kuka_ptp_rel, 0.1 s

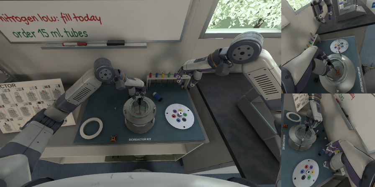R joints 51 54 -29 121 81 -87 1, 476 -203 1094, 1 0 -100, 63 77 0, 25, tips 15 27 124, 24 67 125, 6 67 125, -10 40 66, -22 39 60. L joints 48 29 -46 115 71 -80 11, 448 6 1012, -20 -16 -97, -51 86 -3, 4, tips 16 -34 124, 16 -60 126, 6 -45 63, -10 -43 56, -22 -41 51. Torso joints 731. Base. Head 0 50. Camera 127 0 1439, 64 0 -77, 0 -100 0

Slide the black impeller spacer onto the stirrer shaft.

R: PTP_REL {A1 0.03, A2 -0.02, A3 -0.02, A4 0.05, A5 -0.02, A6 -0.03, A7 0.07}
L: PTP_REL {A1 -0.95, A2 0.19, A3 -0.36, A4 -0.24, A5 -0.63, A6 0.87, A7 -0.71}
L: GRIP(0.0)
